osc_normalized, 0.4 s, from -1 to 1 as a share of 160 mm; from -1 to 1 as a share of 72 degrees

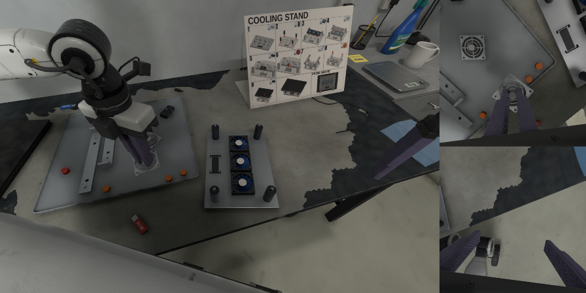R 392 -295 168, 0 0 -100, 0 -100 0, 128. L 347 265 94, 0 0 -100, -9 -100 0, 14. Base. Head 15 52. Camera 143 19 469, 60 16 -78, 25 -97 0

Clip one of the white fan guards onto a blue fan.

[0.000, 0.000, 0.000, 0.000, 0.000, 0.000, -1.00, 0.055, -0.522, 0.095, 0.006, -0.003, -0.128, 1.00, 0.000, 0.000, 0.000, 0.000, 0.000]
